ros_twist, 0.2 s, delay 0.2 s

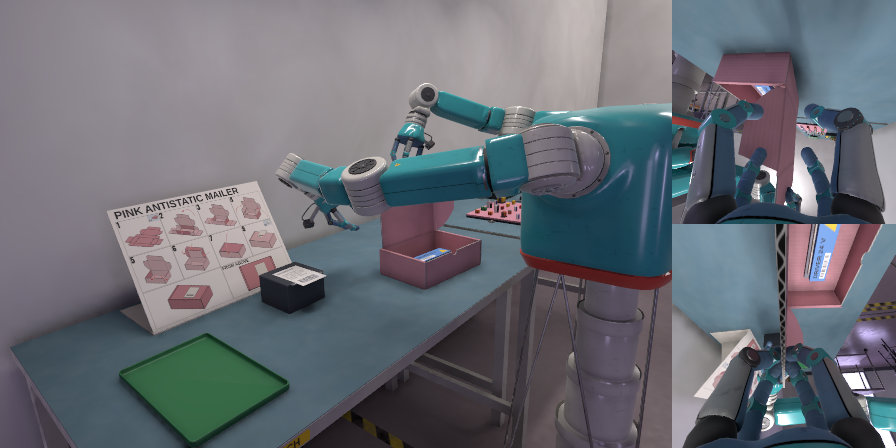R 542 48 1085, -1 47 -88, -67 65 36, 2, tips 0 -7 122, 8 0 123, 0 8 122, -8 0 122. L 562 219 975, -27 -70 -66, 71 32 -63, 62, tips 0 38 123, 37 0 123, 0 -38 123, -38 0 123. Base. Camera -279 1022 1282, 73 -63 -27, -67 -74 -5

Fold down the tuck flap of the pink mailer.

right_twist: {linear: {x: -0.012, y: -0.001, z: -0.005}, angular: {x: -0.05, y: -0.72, z: 0.01}}
right_gripper: {position: 0.000}
right_thumb: {thumb_x: 0.000, thumb_y: 0.000, thumb_z: 0.000}
right_index: {index_x: 0.000, index_y: 0.000, index_z: 0.000}
right_middle: {middle_x: 0.000, middle_y: 0.000, middle_z: 0.000}
right_ring: {ring_x: 0.000, ring_y: 0.000, ring_z: 0.000}
left_twist: {linear: {x: 0.000, y: 0.000, z: 0.000}, angular: {x: 0.00, y: 0.00, z: 0.00}}
left_gripper: {position: 0.063}
left_thumb: {thumb_x: 0.000, thumb_y: 0.000, thumb_z: 0.000}
left_index: {index_x: 0.000, index_y: 0.000, index_z: 0.000}
left_middle: {middle_x: 0.000, middle_y: 0.000, middle_z: 0.000}
left_ring: {ring_x: 0.000, ring_y: 0.000, ring_z: 0.000}
cmd_vel: {linear: {x: 0.000, y: 0.000}, angular: {z: 0.00}}
